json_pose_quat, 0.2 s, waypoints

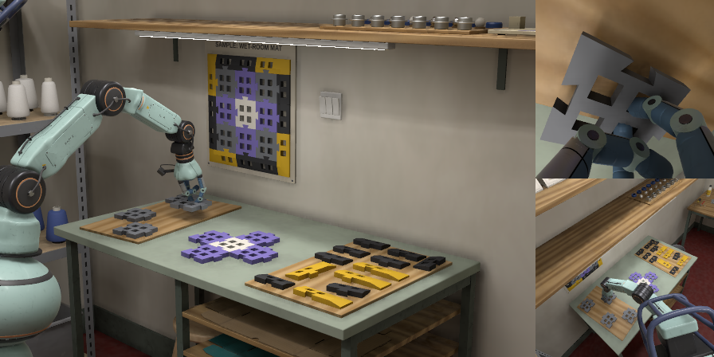R 640 60 63, 21 2 -98, 97 8 21, 20, tips 0 28 102, 13 4 147, -11 4 147. Base. Camera -1074 -1887 749, 71 66 -23, 68 -73 0
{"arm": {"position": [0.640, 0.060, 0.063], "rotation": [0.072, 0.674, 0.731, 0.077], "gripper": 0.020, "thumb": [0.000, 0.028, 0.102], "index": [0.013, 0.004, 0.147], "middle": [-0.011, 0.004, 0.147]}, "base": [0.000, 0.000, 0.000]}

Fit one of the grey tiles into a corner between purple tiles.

{"arm": {"position": [0.634, 0.016, 0.075], "rotation": [0.073, 0.687, 0.720, 0.072], "gripper": 0.005, "index": [-0.003, 0.003, 0.140], "middle": [0.005, 0.003, 0.139]}}
